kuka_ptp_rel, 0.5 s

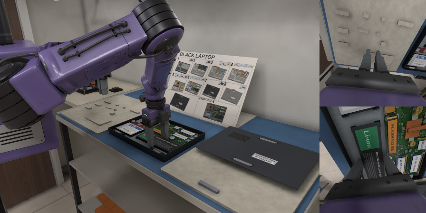R joints 115 15 50 101 94 64 -52, 458 -32 27, 1 0 -100, 97 26 0, 59. L joints 82 89 100 125 -52 -114 -91, 392 376 115, 0 0 -100, 26 -97 -1, 16. Torso joints 698. Base. Camera 94 -742 445, 44 83 -35, 87 -48 -4

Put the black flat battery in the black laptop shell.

R: PTP_REL {A1 0.37, A2 -0.18, A3 0.08, A4 0.03, A5 0.07, A6 0.51, A7 -0.30}
R: GRIP(74.4)
L: PTP_REL {A1 -0.01, A2 -0.06, A3 -0.01, A4 -0.10, A5 0.00, A6 0.00, A7 -0.04}
